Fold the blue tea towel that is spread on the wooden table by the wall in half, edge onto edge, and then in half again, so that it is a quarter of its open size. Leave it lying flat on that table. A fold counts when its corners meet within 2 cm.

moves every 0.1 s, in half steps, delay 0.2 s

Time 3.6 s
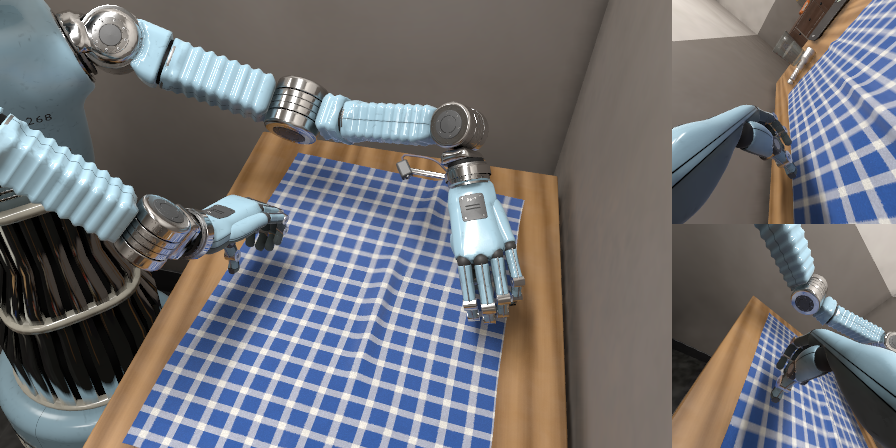C542 R464673424507600500544497590039t516561628i525617627m506617627r489619622l473621606e388587393 L551674400527596496503503600039t516439627i525383627m506383627r489381622l472379606e482643477

R500506513496488501500 L506502485
L503500490499500498500
R501500502500498500500
hold
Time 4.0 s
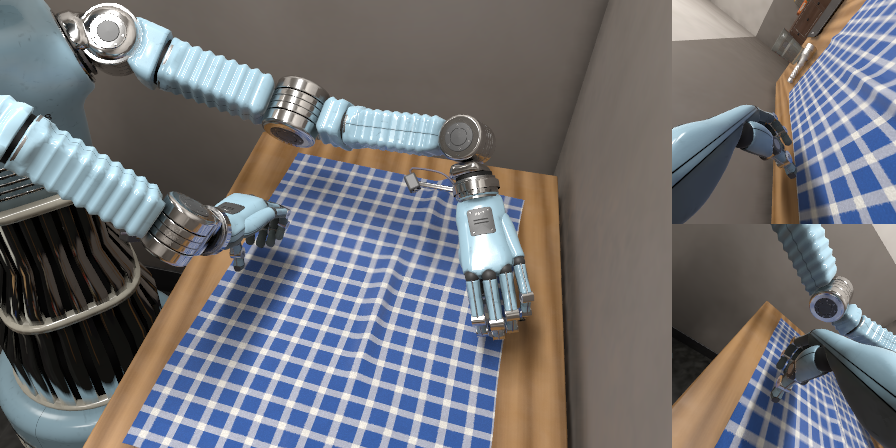C542 R464675427506600498535500594039t516561628i525617627m506617627r489619622l473621606e391589397 L553675396528596496504503600039t516439627i525383627m506383627r489381622l472379606e482641472

L499498503
hold
hold
hold
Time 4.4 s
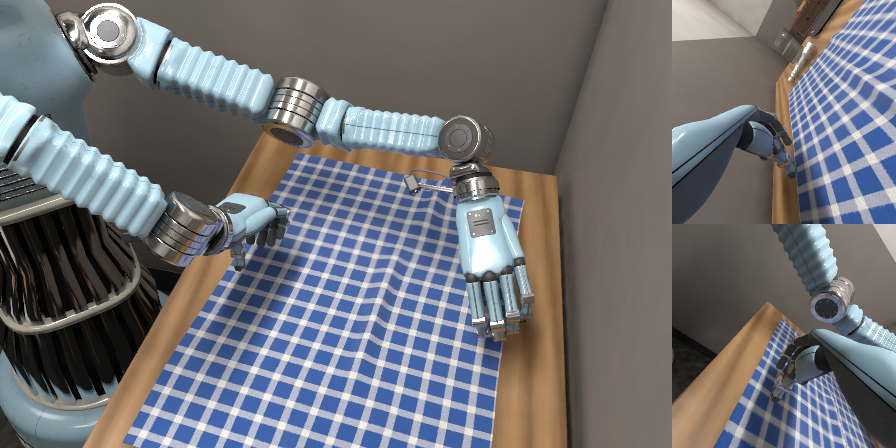C542 R464675427506600498535500594039t516561628i525617627m506617627r489619622l473621606e391590397 L553675396529596496504503600039t516439627i525383627m506383627r489381622l472379606e482641472

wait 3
R498502501500502500500 L498502501
R498508501501504502500 L498506501500502500500
R497516503501506504500 L496514501
R497522503501506504500 L496520501
R496528501501506504500 L498528501
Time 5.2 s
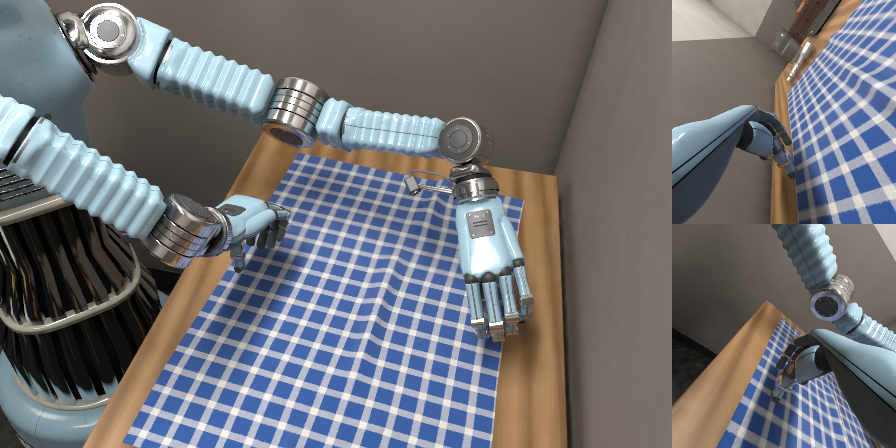C542 R464678427504600499538500592039t516561628i525617627m506617627r489619622l473621606e391590396 L553677397528596496505503600039t516439627i525383627m506383627r489381622l472379606e482642472

R496532501501506504500 L498530501500502500500
R498528501 L496528501
R500522500 L498522501
R498516501 L500516500
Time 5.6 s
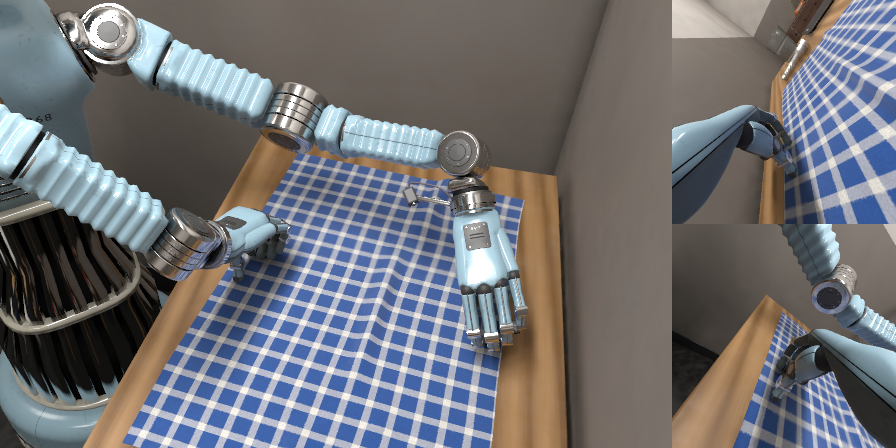C542 R464684428502600500541500591039t516561628i525617627m506617627r489619622l473621606e392594396 L552683397528596495506504600039t516439627i525383627m506383627r489382622l472379606e481644472

R497518499 L500516500
Rt500500499 Li500499501
Li501498501
Ri500501501
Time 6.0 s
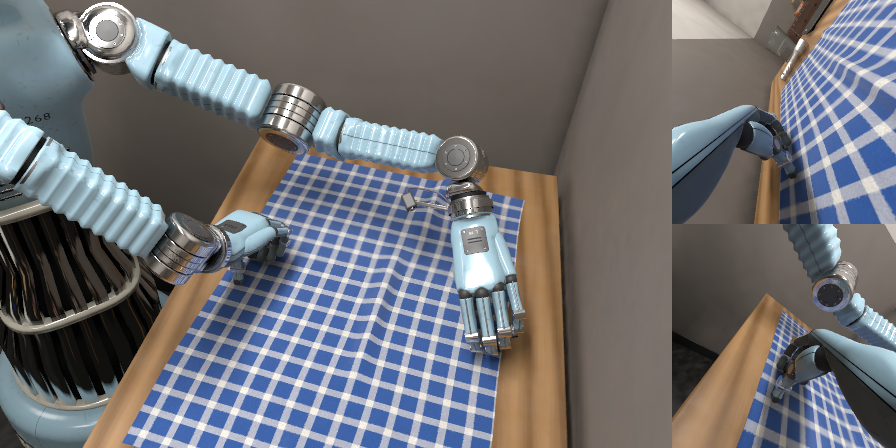C542 R464684428502600500541499591039t516562627i525617626m506617627r489619622l473621606e392595395 L552684397529596494506505600039t516439627i524384626m506383627r489382622l472379606e481644472

hold
R500516500t500505499i500495501m500495500r500495500l500495500 L501514502t500495499i500504501m500505500r500505500l500505500
R500512500 L501510502i500505501
R497508499t500505499i500495501m500495500r500495500l500495500 L501506502t500495499m500505500r500505500l500505500
Rt500504502i500500501m500495500r500495500l500495500 L501504502t500495502i500505501m500505500r500505500l500505500
